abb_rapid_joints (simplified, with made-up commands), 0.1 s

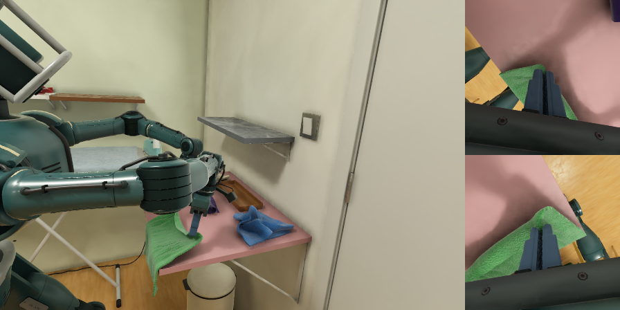R joints 98 24 -103 84 108 -87 -101, 465 -91 72, -21 0 -98, -35 -93 8, 3. L joints 97 26 -102 86 107 -87 -73, 467 106 72, -20 -1 -98, 75 -65 -15, 3. Torso joints 332. Base. Camera 265 -758 490, 41 88 -26, 91 -40 7
T_ROB_R: MoveAbsJ [97.6,23.6,-103.3,84.5,108.2,-86.9,-100.6], v10, fine, tool0;
T_ROB_R: g_MoveTo 3.2;
T_ROB_L: MoveAbsJ [97.1,26.3,-102.3,85.5,107.2,-87.3,-73.3], v10, fine, tool0;
T_ROB_L: g_MoveTo 2.5;
Set_torso [332.2];
Set_base [0.0,0.0,0.0];

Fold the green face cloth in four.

T_ROB_R: MoveAbsJ [95.4,19.8,-102.8,74.3,108.1,-88.9,-106.6], v500, fine, tool0;
T_ROB_R: g_MoveTo 0.0;
T_ROB_L: MoveAbsJ [95.0,22.1,-102.0,75.0,107.4,-89.7,-79.2], v500, fine, tool0;
T_ROB_L: g_MoveTo 0.0;
Set_base [0.1,0.1,0.0];
